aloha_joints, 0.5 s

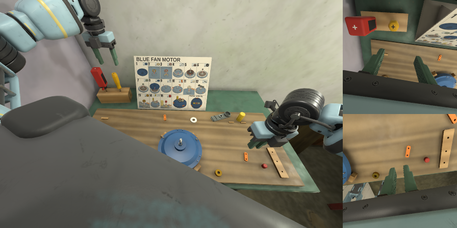R joints 102 37 -95 108 -92 85 -138, 436 -146 149, 0 0 -100, 48 -87 -1, 17. L joints 127 67 -107 71 97 -98 23, 475 559 285, -1 0 -100, 34 -94 0, 65. Torso joints 494. Base. Camera 113 35 573, 57 30 -77, 46 -89 0
[2.216, 1.168, -1.873, 1.239, 1.700, -1.707, 0.399, 0.59, 1.781, 0.639, -1.661, 1.878, -1.614, 1.475, -2.406, 0.15, 0.494, 0.000, 0.000, 0.000]

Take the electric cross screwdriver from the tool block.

[2.158, 1.128, -1.865, 0.818, 1.655, -1.705, 0.134, 0.59, 1.779, 0.638, -1.662, 1.876, -1.615, 1.474, -2.407, 0.15, 0.494, 0.000, 0.000, 0.000]
